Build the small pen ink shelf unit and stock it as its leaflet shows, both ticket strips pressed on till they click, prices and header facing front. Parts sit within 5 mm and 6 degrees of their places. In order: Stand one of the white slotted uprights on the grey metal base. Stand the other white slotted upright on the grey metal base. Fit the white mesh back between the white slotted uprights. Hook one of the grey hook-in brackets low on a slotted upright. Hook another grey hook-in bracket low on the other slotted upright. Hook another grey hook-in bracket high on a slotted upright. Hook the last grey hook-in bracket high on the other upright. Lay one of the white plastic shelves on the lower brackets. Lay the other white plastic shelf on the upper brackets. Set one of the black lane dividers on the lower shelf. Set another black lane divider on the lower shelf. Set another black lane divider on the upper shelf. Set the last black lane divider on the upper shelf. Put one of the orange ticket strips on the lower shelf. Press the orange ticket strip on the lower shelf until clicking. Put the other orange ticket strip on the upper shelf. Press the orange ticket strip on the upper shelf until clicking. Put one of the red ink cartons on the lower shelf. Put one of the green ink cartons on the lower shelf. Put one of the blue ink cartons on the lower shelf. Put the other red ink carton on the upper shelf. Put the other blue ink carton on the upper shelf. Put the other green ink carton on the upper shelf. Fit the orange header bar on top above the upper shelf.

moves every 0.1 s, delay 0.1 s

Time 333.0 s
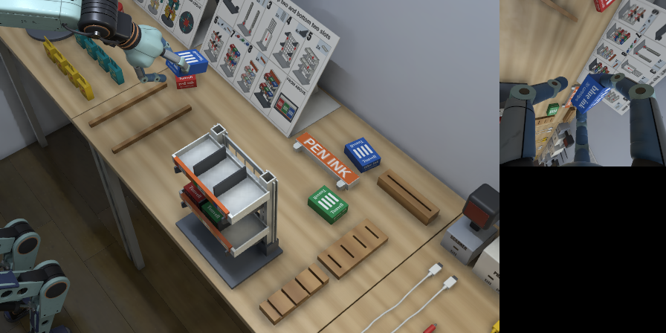C552 R453735504544583533568445548055t500467647i533517647m467516647e339677476

Ri463494486m537495486
R500500500
Ri462494485m538495485
Ri461494485m539495485
Ri461494484m540495484 B500499500
Ri460494484 B500497500
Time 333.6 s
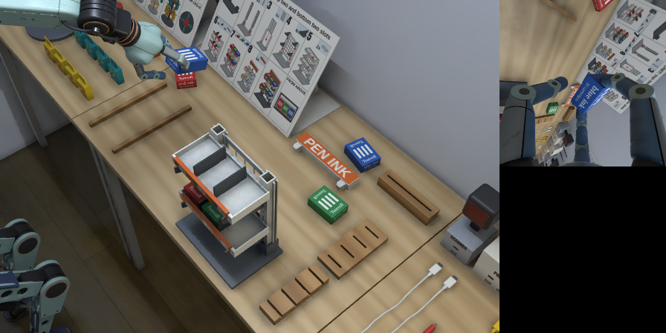C552 R453734504545583533568444548055t500467647i533517647m467516647e339677476

Ri459494483m541495483 B500495500
B501494500
Ri458494482m542495482 B501493500
Ri457493482 B500491500
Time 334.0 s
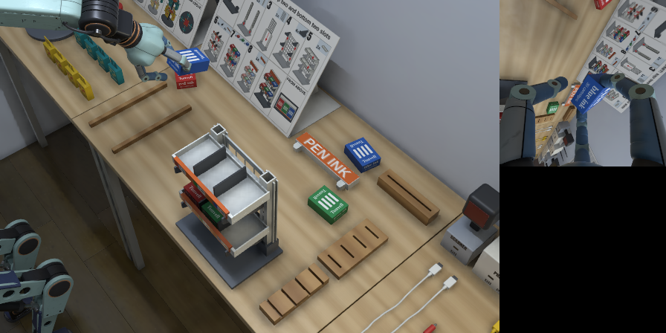C552 R454734503545583533568444548055t500467647i533517647m467517647e340677475

Ri457493481m543494481 B500491500
B501490500
Ri456494480m544494480 B501490500
B500490500
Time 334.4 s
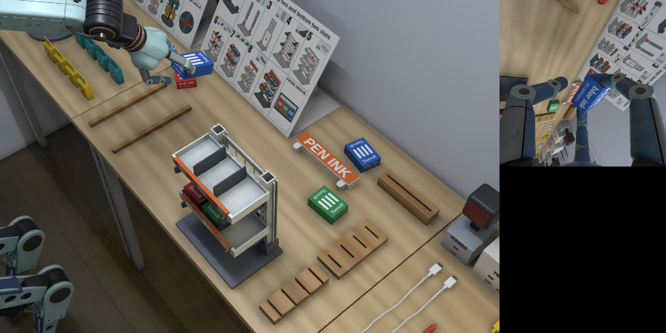C552 R456734500545583533568444548055t500467647i533517647m468517647e343677472

B500491500
B501491500
Ri456494480 B501492500
R500500501499500500500i456495480m544495480 B500492500
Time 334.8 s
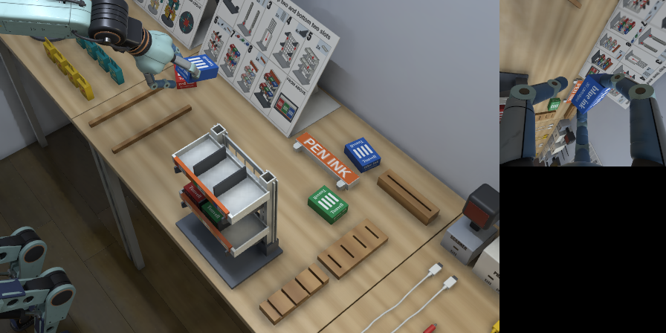C552 R460734497545583533568444548055t500467647i533517647m468517647e346677468

B500494500
Ri455495480 B500495500
hold
Rm545495480 B500499500
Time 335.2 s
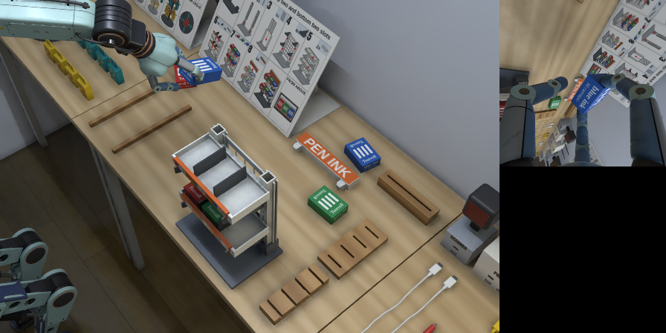C552 R461734495545583532568445549055t500467647i533517647m468517647e347677466

R500500500i455495479m545495479 B500499500
B500498500
Rm545495479 B501497500
B501495500
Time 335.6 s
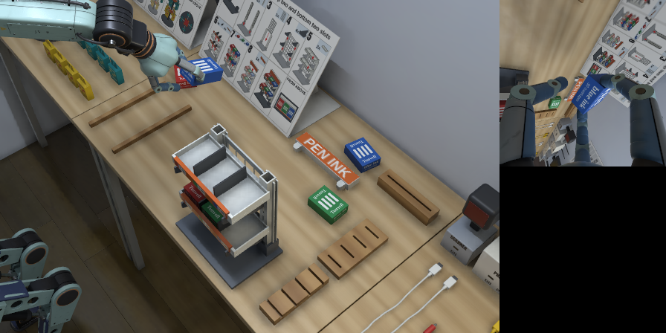C552 R462734495545583532568445549055t500467647i532518647m468518647e348677466

Ri455495479m545496479 B500493500
B500492500
B500492500
Ri455496479 B501491500
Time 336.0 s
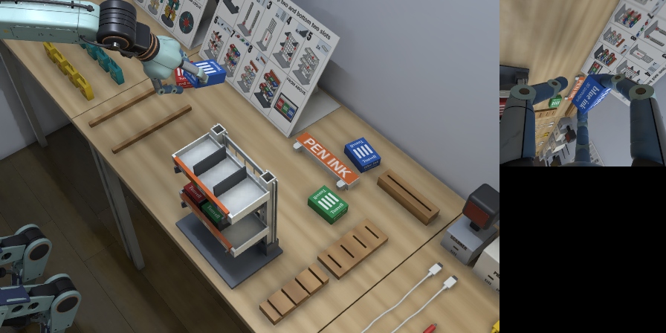C552 R464734492545583532568445549055t500467647i533518647m468518647e350677464

B501490500
B501490500
B500490500
B500490500
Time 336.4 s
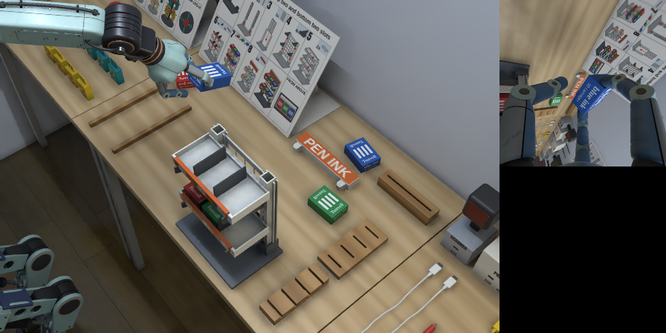C552 R467734489544583532568445549056t500467647i532519647m468518647e353677461

B500491500
B501492500
B501493500
B500494500
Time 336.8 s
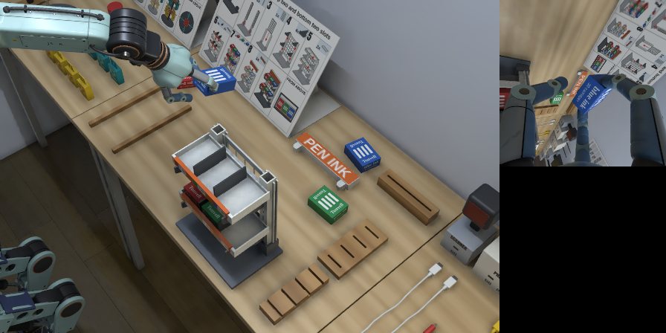C552 R470734486545583533568445549056t500467647i532519647m468518647e355677458

B500496500
B500497500
hold
hold
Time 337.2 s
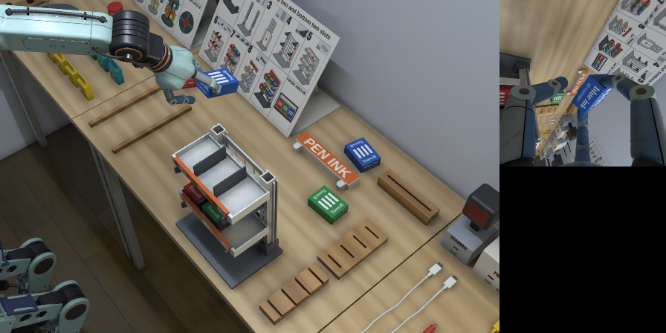C552 R471734485545583533568445549056t500467647i532519647m468518647e357677456

B500498500
Rm546496479 B500496500
B501495500
Ri454495479 B501494500
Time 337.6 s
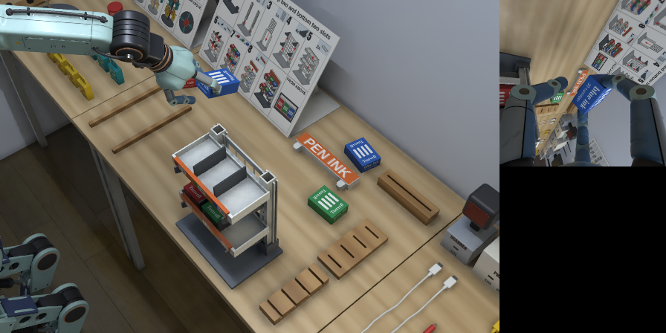C552 R471734484545583532568445549056t500467647i533519647m468519647e357677456

Ri454495479m545495479 B500492500
B500491500
B501491500
B501490500
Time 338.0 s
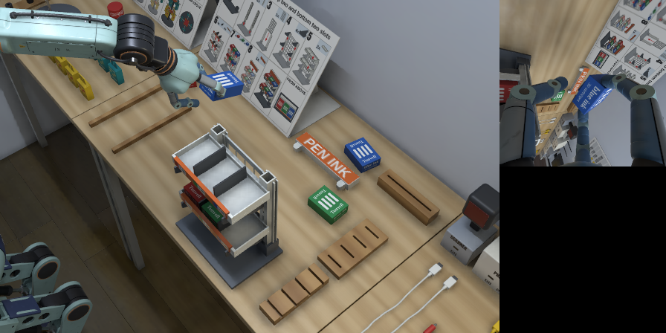C552 R474734482545583532568445549056t500467647i533519647m468519647e360677453

Rm545494479 B501490500
B500490500
B500490500
B500491500
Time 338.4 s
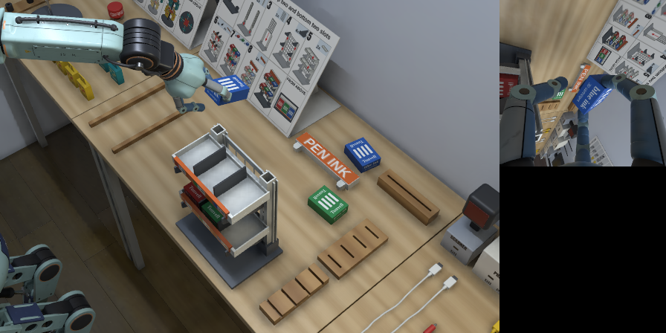C552 R477734479545583532568445549056t500467647i533519647m468519647e363677450

B501492500
B501493500
B500494500
B500496500
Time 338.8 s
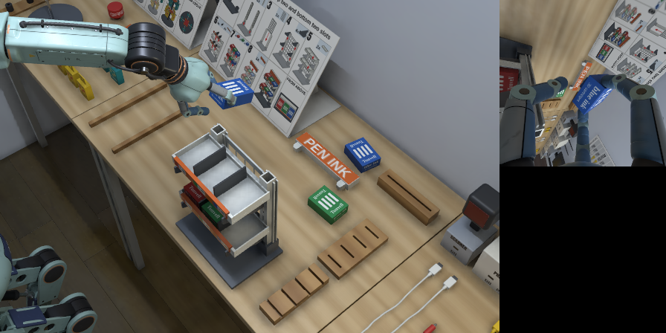C552 R479734476544583532568445549056t500467647i533519647m468519647e365677447

B500498500
hold
B500498500
Rm545493479 B500496500
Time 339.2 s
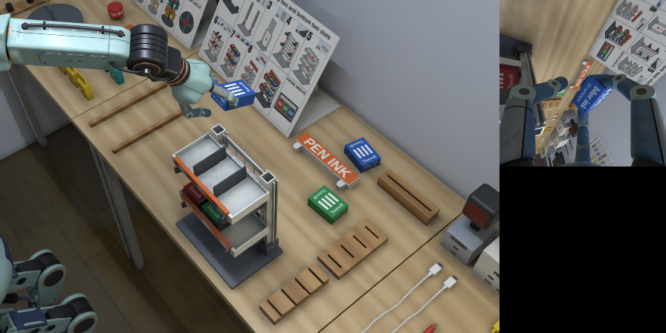C552 R480734475544583532568445549056t500467647i533519647m468519647e366677446

B501493500
B501492500
Ri455494479 B500492500
B500494500
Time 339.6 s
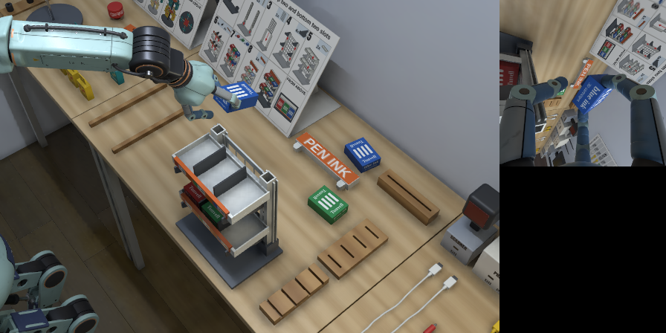C552 R482734473545583532568445549056t500467647i533519647m468519647e368677445

Rm544493479 B500497500
hold
hold
hold
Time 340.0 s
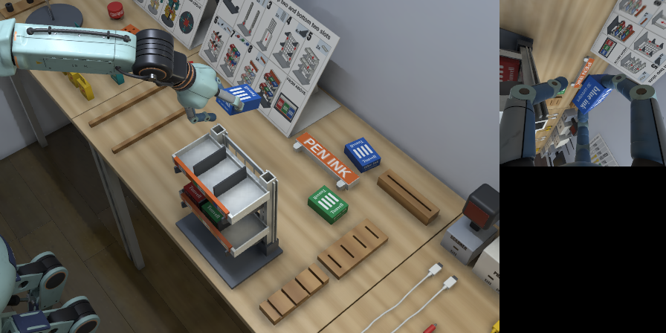C552 R483734472544583533568445549056t500467647i533519647m468519647e369677443

hold
R499499499
R496493497500499499500
R491486494501497498500
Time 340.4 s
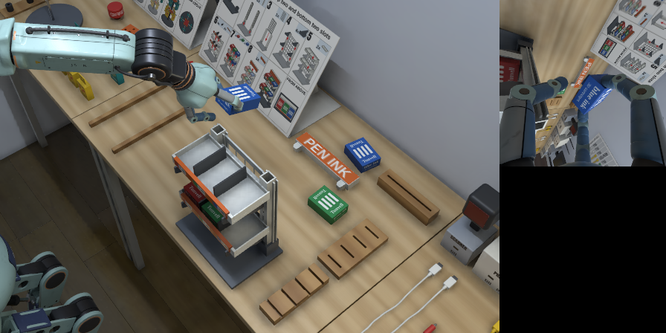C552 R483733471545583533568445549056t500467647i533519647m468519647e369677443

R483477488501496496500
R477468483501495494500
R470461477500494492500
R467460471499494491500
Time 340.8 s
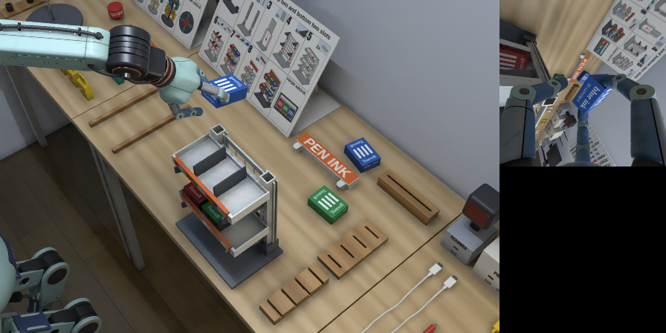C552 R476724467548580536561440552056t500467647i533519647m468519647e360673442

R468463464498496491500
R471470457496499491500
R475481449494502493500
R480493443493504496500m544492480
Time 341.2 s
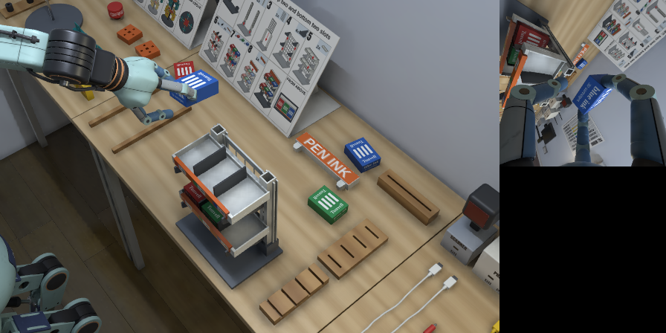C552 R461707448558573536548434558056t500467647i533519647m468519647e341667441

R484505441492505500500
R486515441492506503500
R485525446494505507500
R484534450495503509500
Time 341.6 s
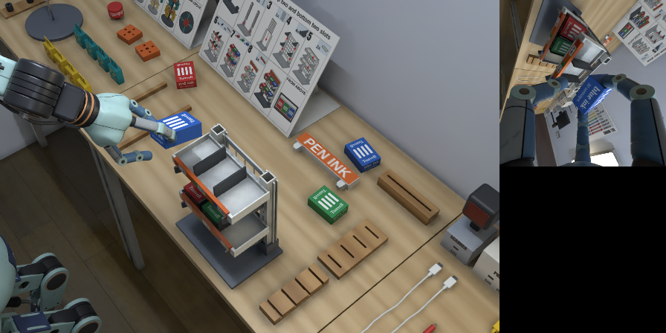C552 R455709426561576525551439560056t500467647i533519647m468519647e337667442

R489543455498501510500
R496548461502499510500
R506553464505499509500
R514552468507500506500
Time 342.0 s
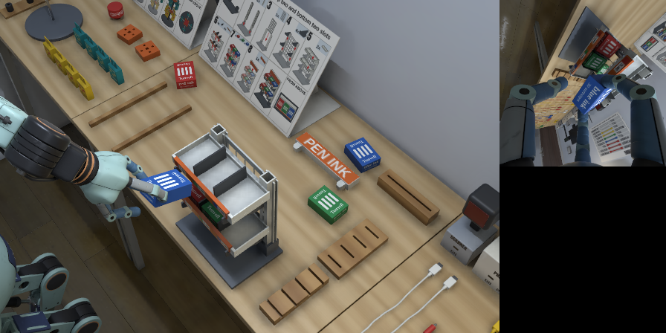C552 R450726406550584523559448561056t500467647i533519647m468519647e346668437

R519548473507500503500
R520544478507501502500
R520537484506502501500
R518529490504502500500
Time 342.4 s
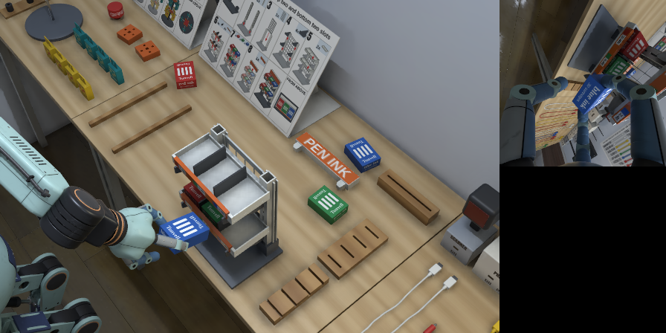C552 R459750393544584533564445554056t500467647i533519647m468519647e363674424

R514519497503501499500
R510512502
R505505502
Ri455493480
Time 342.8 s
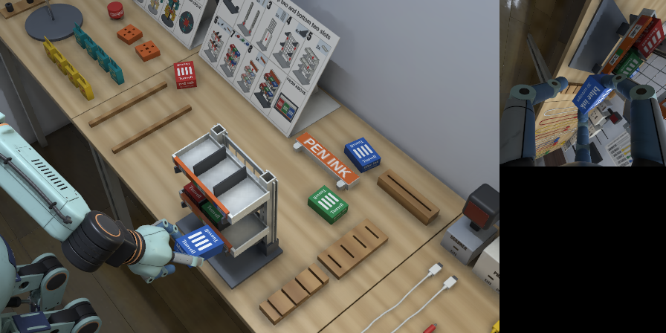C552 R465758392544582536564443552056t500467647i533519647m468519647e370678418

hold
hold
R507501503500500501500
R514503506
R519504510
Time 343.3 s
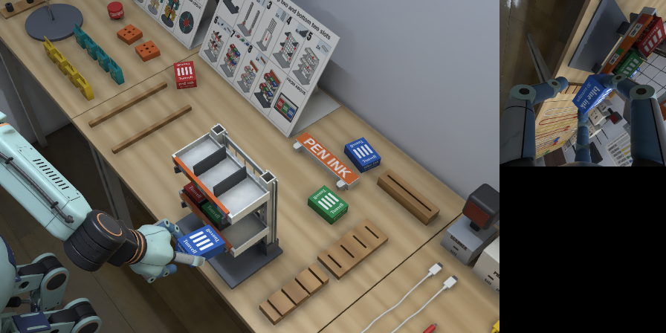C552 R465758392545582536564443552056t500467647i533519647m468519647e371679418

R520504514499500500500
R520505517
R519506517500500500500m543492480
R519508516
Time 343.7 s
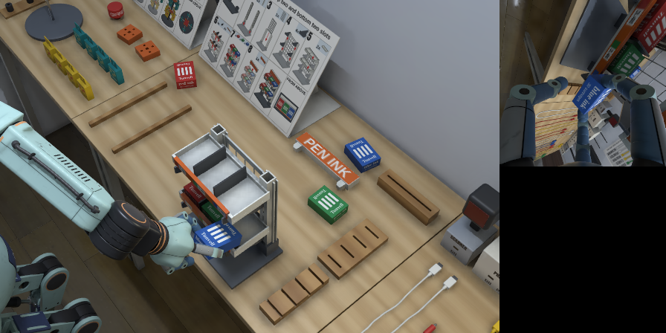C552 R474760399543583535564444552056t500467647i533519647m468519647e376681419

R519507516
R519506515
R519505515t500495500i459496482m540495482
R515503512m539495482
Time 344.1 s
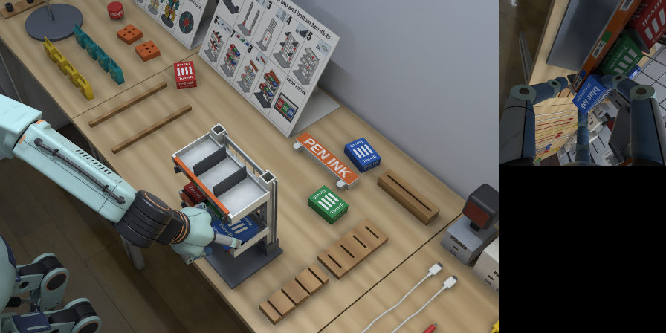C552 R482763405543583535565444552056t500467647i533519647m468519647e381685420

R511502508t500494500i461497483m538496483
R506501505t500487500i469502487m530501488
Ri470503488m529502489
Ri472504489m527503490
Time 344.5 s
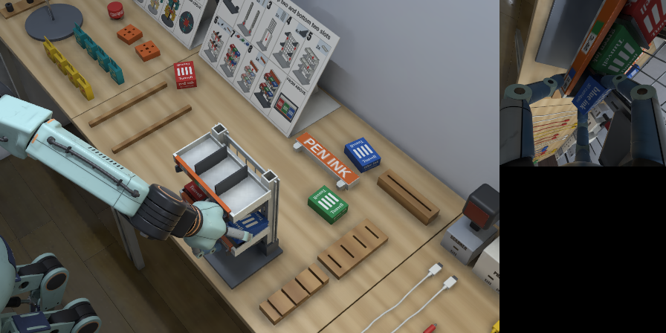C552 R487764409543583535564444552061t500459647i533520646m467519646e384687420

Ri474504491m526504491
Ri475505492m525505492
Ri477505494m523505493
Ri479504495m522505494
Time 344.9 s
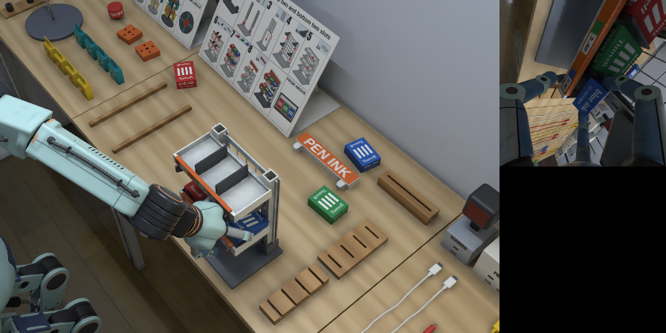C552 R487764409544583535564444552069t500451647i532522644m467521645e384687420

Ri480505496m520505495
Ri482505496m519505496
Ri483505497m517505497
Ri484505497m516505497
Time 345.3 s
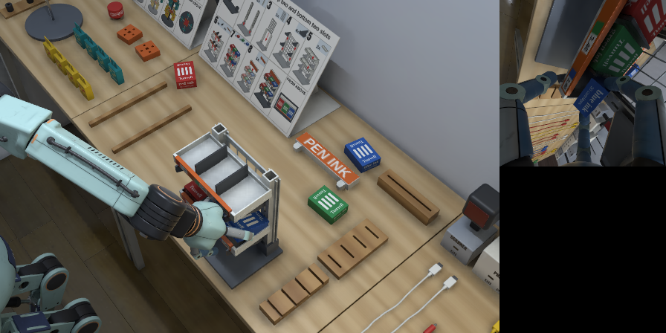C552 R487764409544583535564444552072t500451647i533525645m466524645e384687420

Ri486501498m515504498
Ri488500499m514504498
Ri489499499m512503499
Ri490499499m511502499
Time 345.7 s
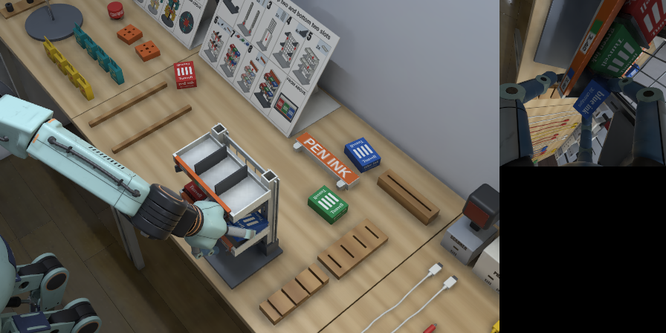C552 R488764410544583535564444552076t500451647i534529646m466528645e384687421

Ri491498499m509501499
Ri493498499m508500499
Ri494498500m506500500
Ri495498500m505499500
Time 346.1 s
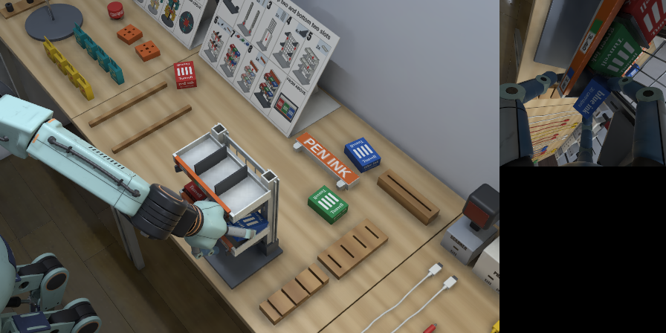C552 R488764410544583535564444552076t500451647i535528646m466529646e384687421

Ri496498500m504499500
Ri498498500m502499500
Ri498500500m501499500
Ri499500500m500499500
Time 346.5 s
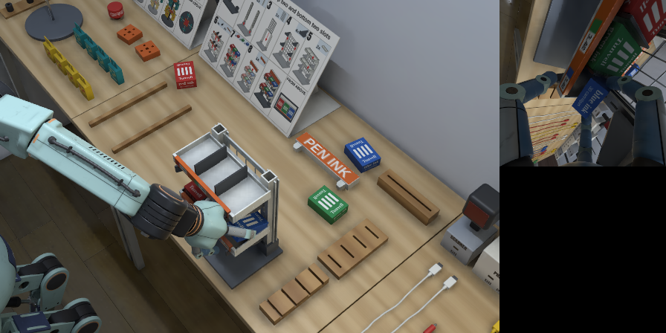C552 R488764410544583535564444552076t500451647i535527646m465528646e384687421

Ri501500500m499499500
Rm498499500
Ri502500500m497499500
Ri505498500m495497500
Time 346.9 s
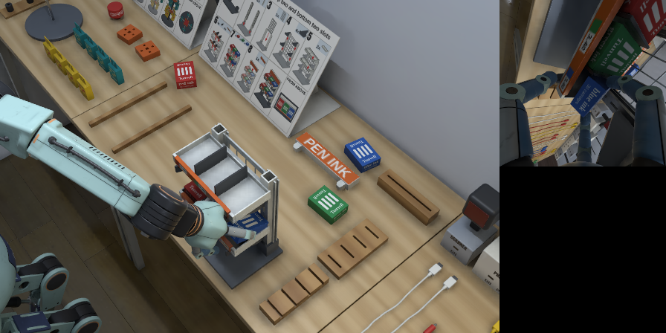C552 R488764410544583536564444552076t500451647i536526647m464526646e384687421

Ri506498500m495498500
Rm496499500
hold
hold
R495498496
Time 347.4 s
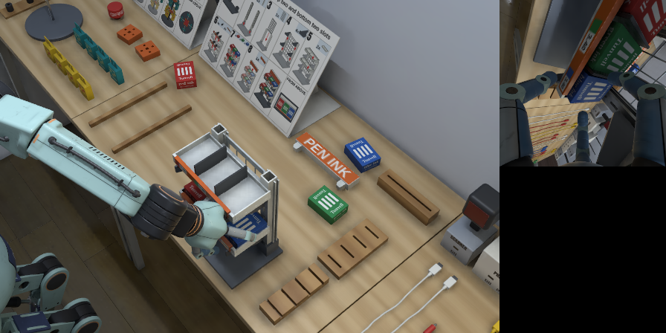C552 R488764410544583536564444552081t500451647i542524647m459524646e384687421

R489496492
R485494489
R483492487
R485494488
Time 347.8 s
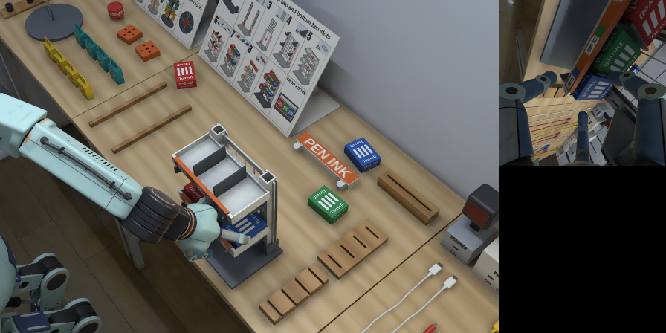C552 R484762407544583535564444552081t500451647i542524646m458524646e382685420

R490496492
R495499496
hold
hold
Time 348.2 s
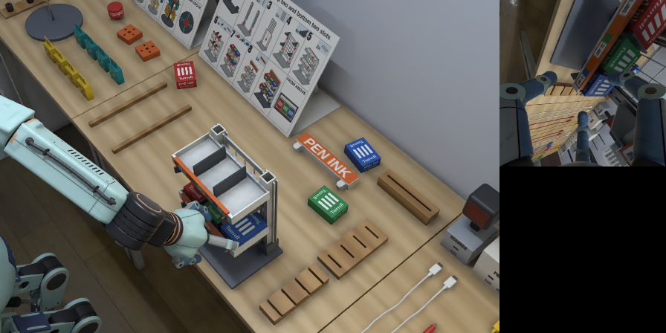C552 R479760403544583535564444552081t500451647i542524646m458524646e379683420

R493500504498500503500t500495500i505503500m494503500
R484501508496499506500t500489500i510506500m489506500
R474502512495499508500i510506500
R466503514493499511500
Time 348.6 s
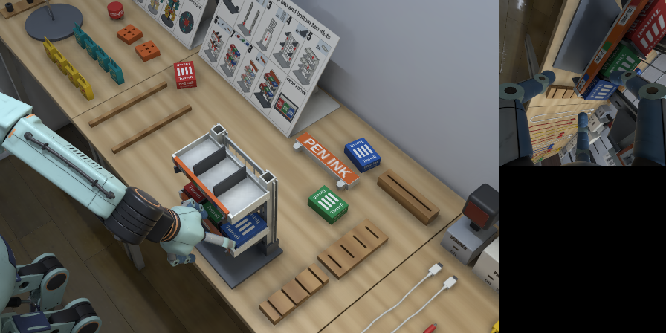C552 R476761404540586533566448554091t500446647i546526647m454527647e377682422

R456503518489498513500
R449504522486498515500
R445504526483497515500
R446505528480495514500
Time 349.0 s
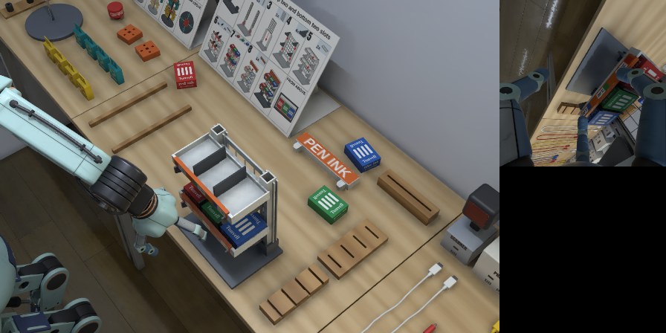C552 R457763411523595520573469562104t500440647i552530647m448530646e366675430

R455506536479492511500
R467507544480490508500
R482509552483487504500
R494511558488485501500
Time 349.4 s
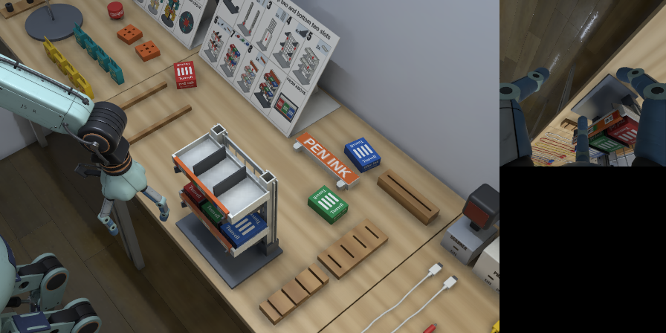C552 R438765423509599495569497572105t500440647i552530647m448530646e352670440

R501512560491484500500
R504511560492484500500
R505510561492483500500
R505509562492482499500
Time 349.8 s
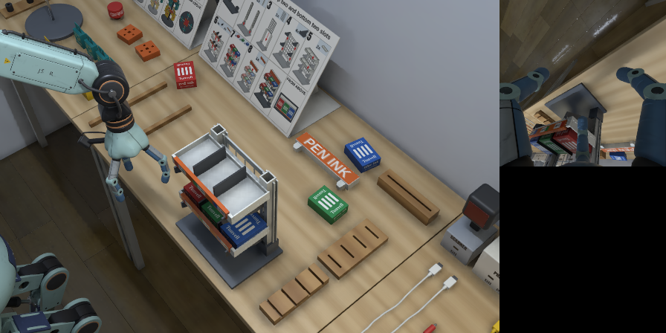C552 R436770452512596477549515586105t500440647i552530647m448530646e353671446

R507507562492484498500
R511505560493486497500
R514504559496489496500
R515503559499492495500
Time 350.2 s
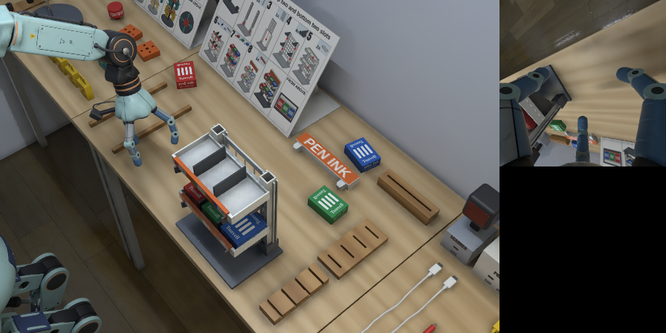C552 R439773479522592468528526593105t500440647i552530647m448530646e361676456

R516503559502495494500
R516503559505497493500
R515503559508499493500
R514503559509500494500
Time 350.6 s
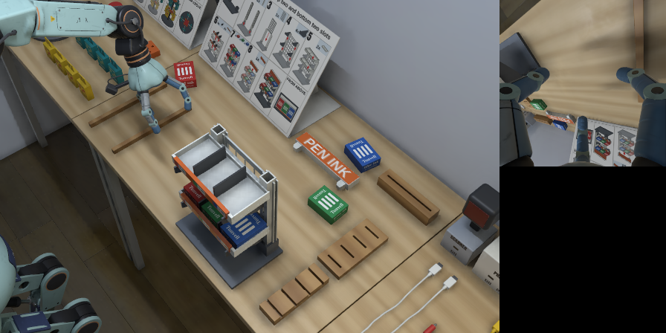C552 R445774506532590471522523595105t500440647i552530647m448530646e367685469

R513504559510501495500
R512505558512501495500
R511505559513502495500
R509506558514503496500
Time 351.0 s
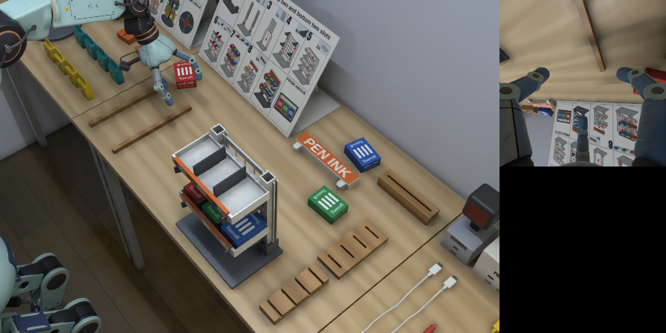C552 R451776532539591484524507597105t500440647i552530647m448530646e372694480

R508507553514503497500
R508508547513502497500
R508510538511502498500
R508511529509502499500
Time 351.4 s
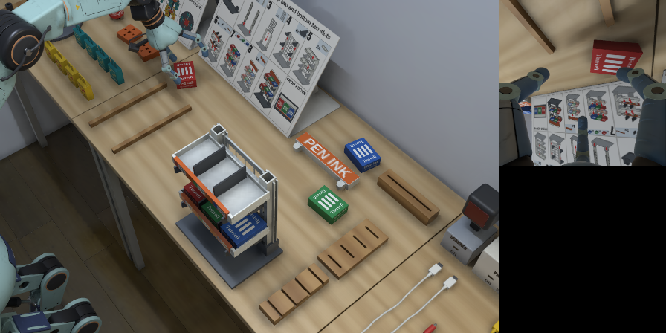C552 R454779557542591499528488595105t500440647i552530647m448530646e375706490

R507512518506501499500
R506511509504500499500
R504505503
hold
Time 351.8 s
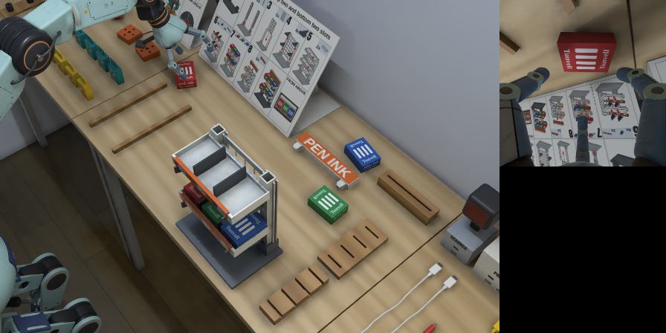C552 R456784566543590506530479593105t500440647i552530647m448530646e377713494

R500500500
hold
R500501500
R501505501
R501511502501500500500
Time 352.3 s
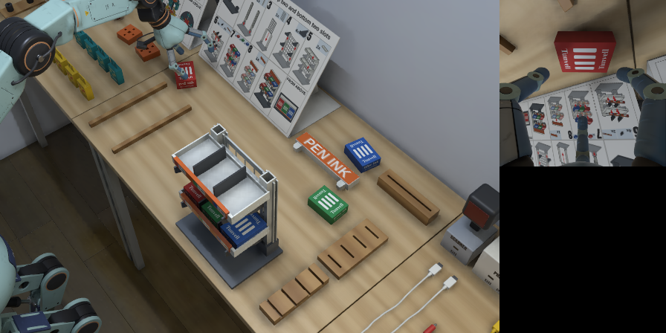C552 R456784566543590507530478593105t500440647i552530647m448530646e377713494

R503516503
R506517502
R506515501
R505511501
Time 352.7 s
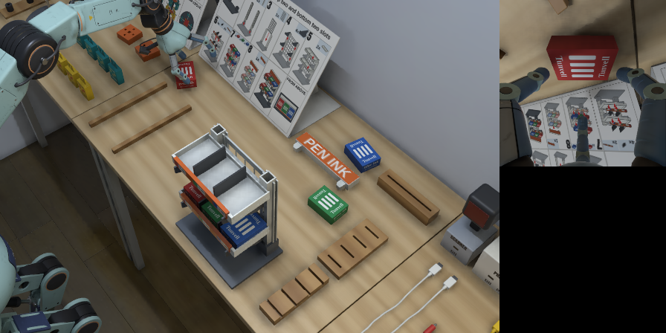C552 R457789567543590508530478593105t500440647i552530647m448530646e379717495

hold
hold
Rt500508500i495497500m506497500
R500500500t500513500i490494500m511494500
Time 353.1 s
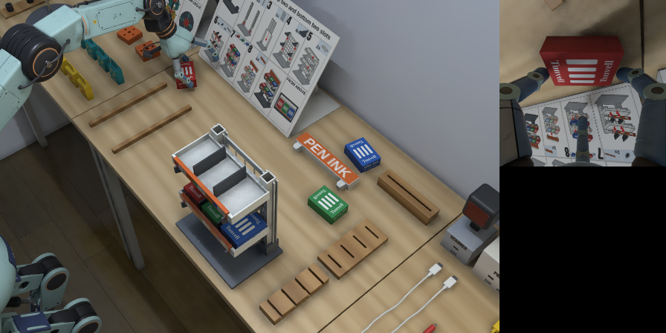C552 R459793567543590508530478593105t500440647i552530647m448530646e380719496

Ri490494500m511494500
Rt500501500i496497500m504498500
Rt500513498i479486497m518489497
Rt500528494i462476489m534480489
